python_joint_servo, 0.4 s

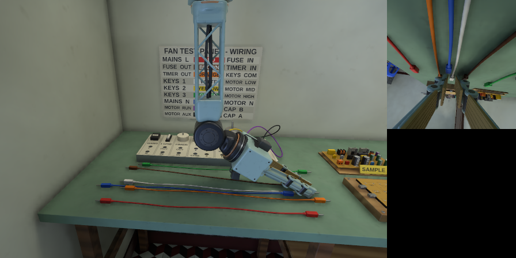R joints 59 69 115 -61 59 3, 69 -549 25, -87 -1 -49, 1 -100 0, 20. Torso joints 241. Base. Camera 361 2 416, 8 -93 -36, -100 -8 1
arm.servo_j([1.025, 1.197, 1.999, -1.058, 1.026, 0.054])
arm.gripper.move(0.020)
torso.move(0.241)
base.move(0.000, 0.000, 0.000)

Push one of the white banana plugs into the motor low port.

arm.servo_j([1.025, 1.196, 2.000, -1.061, 1.022, 0.057])
arm.gripper.move(0.000)
